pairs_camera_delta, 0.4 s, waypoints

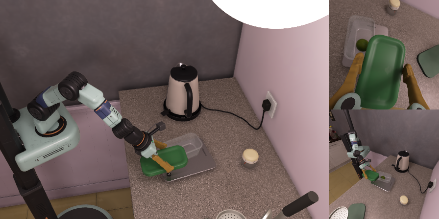R 4 174 1184, 62 50 60, 22 63 -75, 96. Camera 1080, 0 -72 -70

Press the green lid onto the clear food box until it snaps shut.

position x=+50 y=-56 z=+60 rotation rx=-2.6 ry=-6.5 rz=-6.0 grip=-14
